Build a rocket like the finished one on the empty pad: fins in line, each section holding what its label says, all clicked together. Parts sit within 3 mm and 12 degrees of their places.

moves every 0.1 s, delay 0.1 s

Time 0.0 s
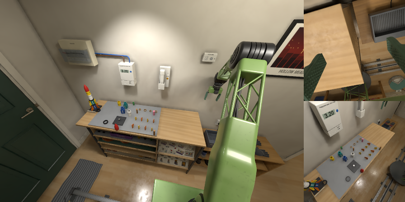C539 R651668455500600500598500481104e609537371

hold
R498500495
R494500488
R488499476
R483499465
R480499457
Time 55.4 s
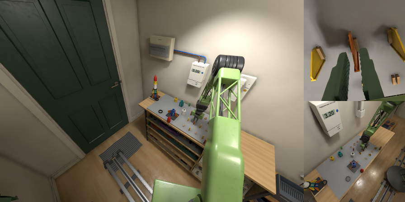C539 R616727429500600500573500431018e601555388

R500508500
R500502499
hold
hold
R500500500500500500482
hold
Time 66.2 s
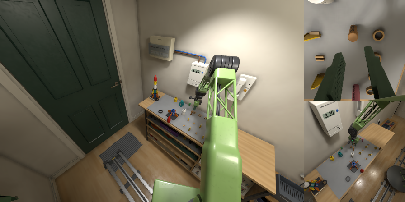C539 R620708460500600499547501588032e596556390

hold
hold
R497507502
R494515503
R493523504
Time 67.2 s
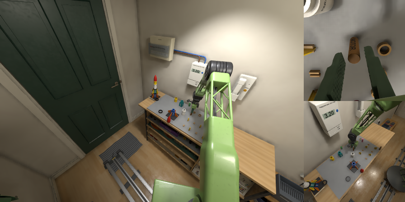C539 R617721462500600500547500588032e595565395

hold
hold
R500500500500500500468
hold
hold
hold
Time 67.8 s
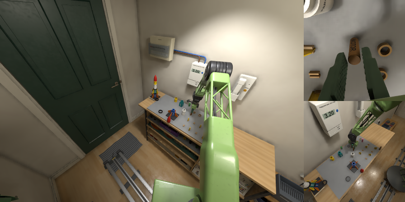C539 R617721462500600500547500588025e595566395

hold
hold
hold
hold
R500493500
R500485500
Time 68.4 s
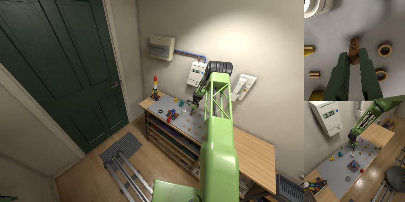C539 R617721462500600500547500588016e595566395

R500474499
R500467500
R499461500
R495460500
R482465499
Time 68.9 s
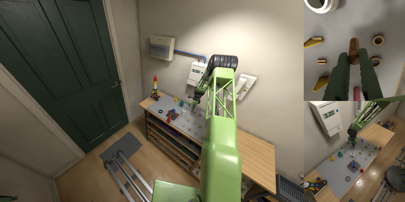C539 R616705462500600500547500588016e594555390

R468473500
R453482500
R445488499
R441493498
R440495498
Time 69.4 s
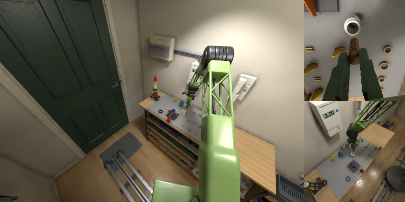C539 R594693462500600500547499588016e580544387

R441497499
R444498499
R453500499
R463502499
R475504499
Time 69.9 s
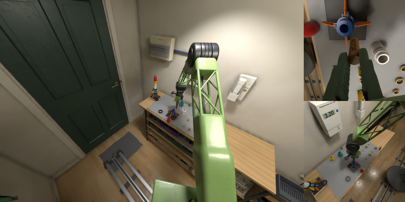C539 R566692461500600500547500588016e561540387

R485506499
R493504500
hold
R500500500
hold
hold
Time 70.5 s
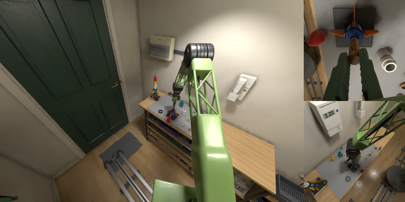C539 R560694461500600500547500588016e556541388

R501502500
R501505500
R500506500
R500506500
R500506500
R500506500
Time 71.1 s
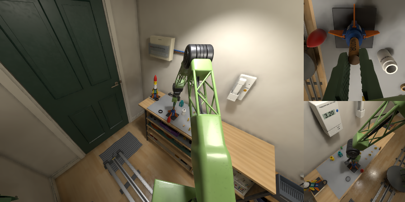C539 R560696461500600500547500588016e556542389

R500506500
R500505500
R500505500
R500505500
R500506500
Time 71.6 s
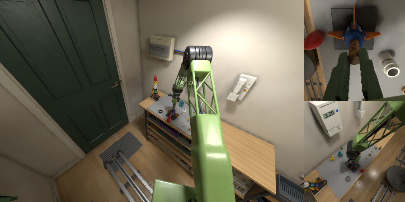C539 R560700461500600500547500588016e556545391

R500506500
R500506500
R500506500
R500506500
R500506500
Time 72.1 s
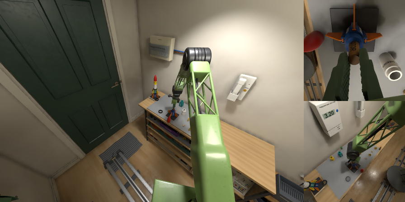C539 R560702461500600500547500588016e556547392

R500506500
R500506500
R500505500
R500505500
R500506500
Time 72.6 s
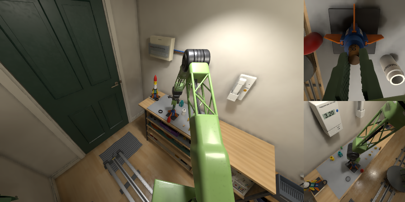C539 R560706461500600500547500588016e556549393

R500506500
R500505500
R500506500
R500506500
R500506500
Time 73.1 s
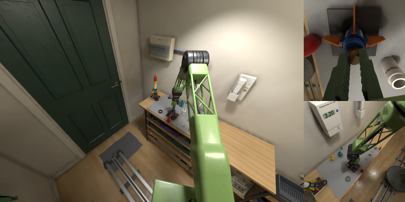C539 R560709461500600500547500588016e556551395

R500505500
R500504500
hold
hold
R500500500500500500510
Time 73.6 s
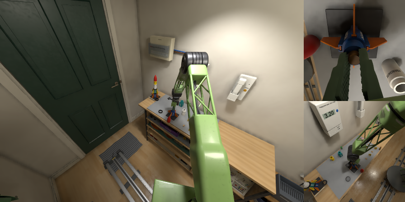C539 R560711461500600500547500588016e556553396

R500500500500500500507
hold
hold
hold
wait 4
R500491500
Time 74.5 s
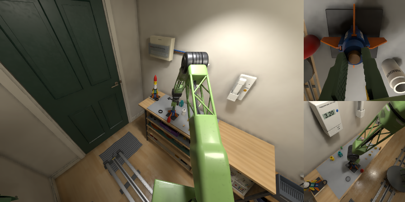C539 R560711461500600500547500588023e556553396

R499481500500501500500
R493475501500505500500
R484478504500510500540
R472486509499518500540
R462496511499525500540
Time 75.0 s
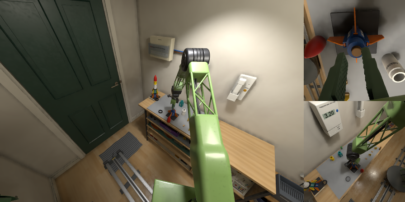C539 R557702462500600500554500584026e554547392

R458505513500528500531
R457509512500529500500
R459510512500527500500
R463510510500524500500
R472508508501519500500
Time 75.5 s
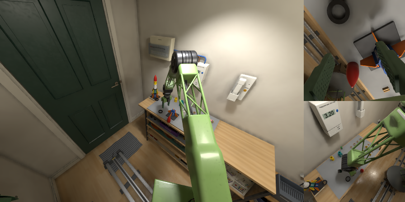C539 R535704468500600499588500548069e539552395

R482505505501513500500
R491502503500506501500
R497501501
R500500500500500500500
hold
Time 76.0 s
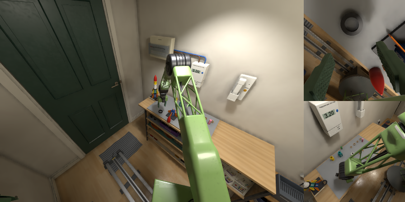C539 R526706471500600500596500529069e534555397

hold
R500510503
R499521506
R497534509
R496541511
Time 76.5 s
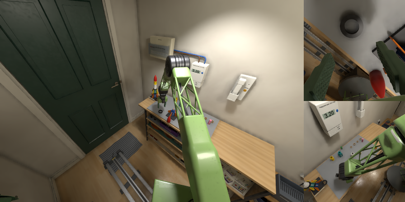C539 R526711472500600500596500529069e533559399

R496543510
R497540508
R499529505
R500519502
R500509500
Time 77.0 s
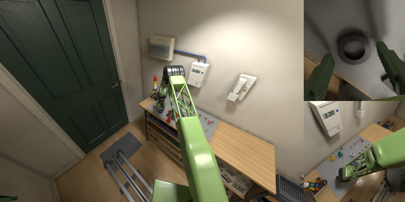C539 R525731477500600499596500529069e532576407

hold
R500500500
hold
R500500500500500500460
R500500500500500500460
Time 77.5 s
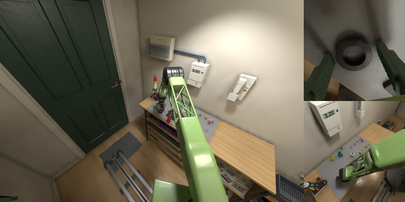C539 R525734477500600500596500529069e532578407

R500500500500500500460
R500500500500500500460
R500500500500500500490
R500500500500500500490
R500500500500500500490
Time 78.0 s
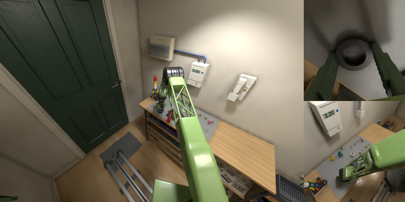C539 R525734477500600500596500529053e532578407

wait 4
R500492501
R500484501
R500472500
R500465499
R502459499
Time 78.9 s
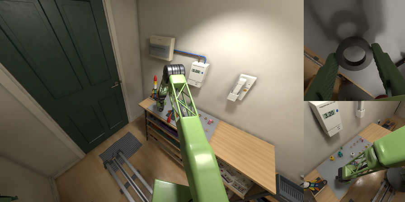C539 R525725477500600500596500529053e532573405

R507458497
R520463491
R533470485
R536479485
R531487487
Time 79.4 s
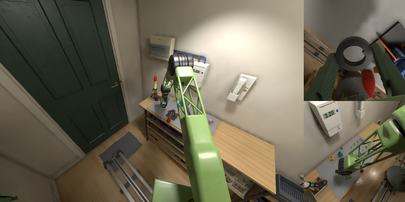C539 R535706472500600500596500529053e537556398

R522494490
R518496492
R522497490
R529497488
R534499485
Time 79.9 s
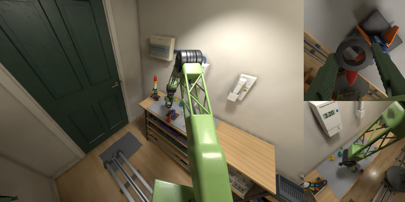C539 R548702466500600500596500530053e547550394

R533504486
R523509490
R512512495
R504509498
hold
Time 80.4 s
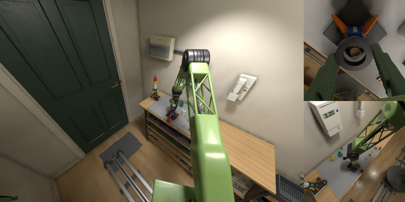C539 R560706461500600500596500530053e556549393

hold
hold
hold
R500502500
R500505500
R500506500
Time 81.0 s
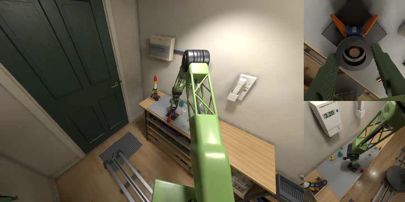C539 R560707461500600500596500529053e556550394

R500506500
R500506500
R500506500
R500505500
R500505500
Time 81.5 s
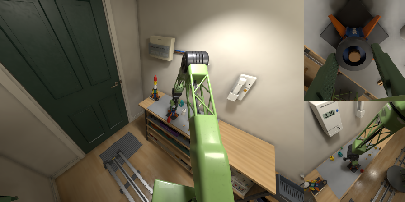C539 R560710461500600500596500529053e556552395

R500506500
R500506500
R500505500
R500505500
R500506500
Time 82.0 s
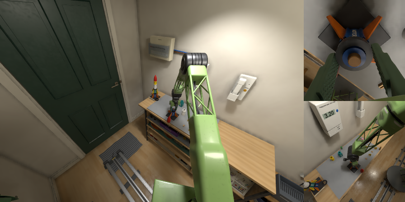C539 R560713461500600500596500529053e556554396

R500506500
R500505500
hold
hold
R500501500500500500512
hold
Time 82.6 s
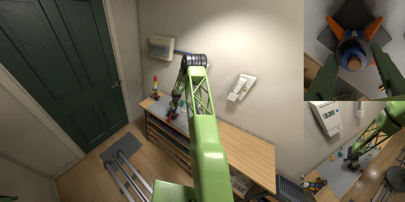C539 R560715461500600500596500529053e556556397

hold
hold
hold
hold
R500491500
R500480500
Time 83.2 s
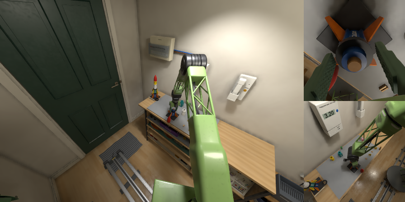C539 R560715461500600500596500529066e556556397

R501469500
R503465502501501500503
R511471510503504500500
R521480519506507500500
R532494528509509500500
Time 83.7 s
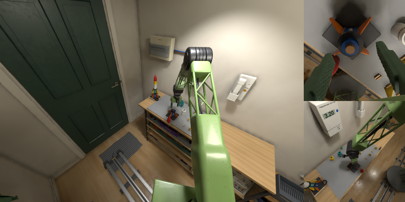C539 R562701463500600502596499527069e557546392

R539502535511511501500
R543509538512513501500
R544512539513513501500
R540512536513512502500
R536511532511510502500
